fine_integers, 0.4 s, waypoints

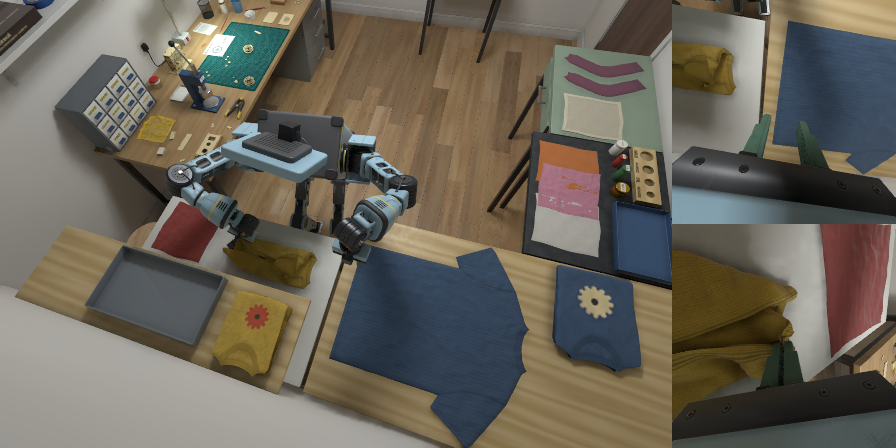R 432 -253 52, -7 -52 -85, -13 -84 53, 3. L 562 292 329, 0 0 -100, 20 98 0, 36. Base. Camera 948 386 1382, -43 -15 -89, -18 98 -7
43160,-25333,5151,25819,-1893,-422,344,56194,29248,32936,-3226,-31222,-1,3601,0,0,0

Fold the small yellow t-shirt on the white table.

41367,-24994,4242,26758,-2077,-385,576,56170,29145,32929,-3227,-31224,-7,3601,-1,-1,-1
